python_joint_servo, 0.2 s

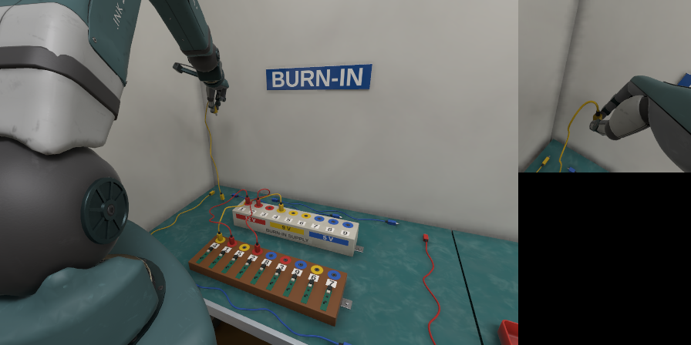R joints -41 32 88 5 27, 581 490 380, 8 43 -90, 92 32 23, 1, tips 19 36 125, 16 57 126, 7 45 62. Torso joints 734. Base. Camera 62 -236 508, 64 66 -39, 70 -71 -6
arm.servo_j([-0.714, 0.566, 1.536, 0.090, 0.470])
arm.gripper.move(0.001)
arm.move_thumb(0.019, 0.036, 0.125)
arm.move_index(0.016, 0.057, 0.126)
arm.move_middle(0.007, 0.045, 0.062)
torso.move(0.734)
base.move(0.000, 0.000, 0.000)

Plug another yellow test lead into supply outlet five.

arm.servo_j([-0.661, 0.542, 1.692, -0.057, 0.534])
arm.gripper.move(0.000)
arm.move_thumb(0.019, 0.048, 0.121)
arm.move_index(0.017, 0.047, 0.122)
arm.move_middle(0.007, 0.045, 0.063)
